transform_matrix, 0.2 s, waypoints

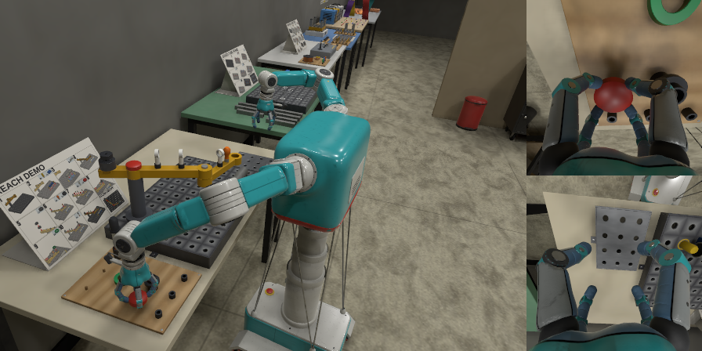R 395 -315 179, 0 1 -100, 54 84 1, 80, tips 0 -47 123, 47 0 123, 0 47 123, -47 0 123. L 319 651 2, 1 1 -100, 75 -66 0, 46, tips 0 28 123, 30 0 123, 0 -31 123, -29 0 123. Base. Camera -277 1207 868, 34 -79 -50, -90 -43 7
right matrix: -0.841 0.542 0.004 0.395 0.542 0.841 0.005 -0.315 -0.001 0.007 -1.000 0.179; gripper: 0.080; thumb: 0.000 -0.047 0.123; index: 0.047 0.000 0.123; middle: 0.000 0.047 0.123; ring: -0.047 0.000 0.123
left matrix: 0.658 0.753 0.009 0.319 0.753 -0.658 0.011 0.651 0.014 0.000 -1.000 0.002; gripper: 0.046; thumb: 0.000 0.028 0.123; index: 0.030 0.000 0.123; middle: 0.000 -0.031 0.123; ring: -0.029 0.000 0.123
base: 0.000 0.000 0.000

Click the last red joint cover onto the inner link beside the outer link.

right matrix: -0.841 0.542 0.004 0.395 0.542 0.841 0.006 -0.315 -0.001 0.007 -1.000 0.179
left matrix: 0.658 0.753 0.008 0.318 0.753 -0.658 0.010 0.651 0.013 -0.001 -1.000 0.010; gripper: 0.031; thumb: 0.000 0.013 0.117; index: 0.010 0.000 0.115; middle: 0.000 -0.010 0.115; ring: -0.010 0.000 0.115
